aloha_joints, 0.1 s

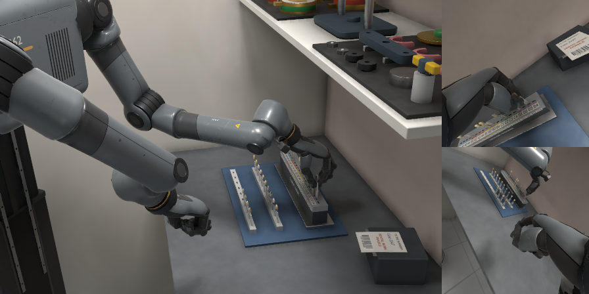R joints 92 47 -120 103 -118 9 -145, 442 -18 157, 1 0 -100, 46 89 0, 0, tips 36 77 95, 30 110 121, 6 41 65, -13 37 59. L joints 11 16 -6 83 -13 -63 50, 612 370 124, 6 4 -100, -81 -58 -7, 8, tips 24 -41 123, 24 -55 124, 6 -76 125, -15 -76 121. Torso joints 877. Base. Camera 890 -783 804, -38 81 -44, 91 41 -4
[0.199, 0.279, -0.105, 1.450, -0.222, -1.105, 0.866, 0.08, 0.024, -0.041, 0.123, 0.024, -0.055, 0.124, 0.006, -0.076, 0.125, -0.015, -0.076, 0.121, 1.613, 0.822, -2.094, 1.801, -2.061, 0.165, -2.530, 0.00, 0.036, 0.077, 0.095, 0.030, 0.110, 0.121, 0.006, 0.041, 0.065, -0.013, 0.037, 0.059, 0.877, 0.000, 0.000, 0.000]

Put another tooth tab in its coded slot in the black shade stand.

[0.198, 0.295, -0.124, 1.438, -0.214, -1.093, 0.889, 0.00, 0.026, -0.057, 0.116, 0.023, -0.042, 0.118, 0.006, -0.075, 0.125, -0.016, -0.076, 0.121, 1.617, 0.822, -2.095, 1.803, -2.059, 0.166, -2.530, 0.00, 0.036, 0.077, 0.095, 0.029, 0.110, 0.121, 0.006, 0.040, 0.065, -0.013, 0.037, 0.059, 0.876, 0.000, 0.000, 0.000]
